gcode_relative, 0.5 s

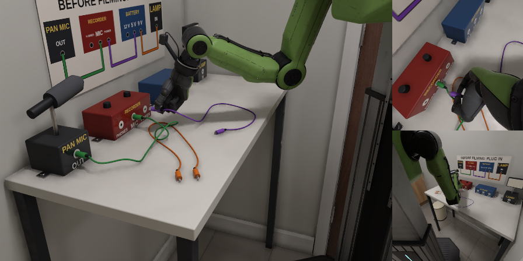R 506 -250 59, 67 30 -68, -29 -73 -62, 0, tips 18 37 106, 19 59 108, 7 45 64, -10 43 57. Base. Camera 620 678 419, -22 -89 -41, -97 24 -2

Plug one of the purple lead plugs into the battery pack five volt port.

G91 G1 X-1.1 Y-0.6 Z0.2 A0.0 B0.0 C0.0 S0.5
M100 (base) -0.3 0.0 4.9
